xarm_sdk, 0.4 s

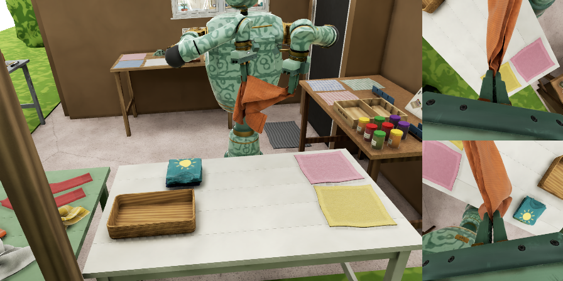R 361 -48 1305, 8 7 -99, 63 -78 -1, 5. L 536 97 1305, -8 -7 -99, -64 77 0, 3. Base. Camera 1668 -267 1736, -88 4 -48, 7 100 -5
right.set_servo_cartesian([360.9, -47.8, 1304.9, -179.6, -6.0, 38.7])
right.set_gripper_position(38)
left.set_servo_cartesian([536.4, 97.5, 1304.9, -179.7, -6.0, -140.1])
left.set_gripper_position(20)
base.move(0.0, 0.0, 0.0)

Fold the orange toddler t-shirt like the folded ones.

right.set_servo_cartesian([358.3, -49.9, 1304.8, -179.6, -6.0, 38.8])
right.set_gripper_position(49)
left.set_servo_cartesian([536.4, 97.5, 1304.9, -179.7, -6.0, -140.2])
left.set_gripper_position(0)
base.move(0.0, -0.2, 0.0)
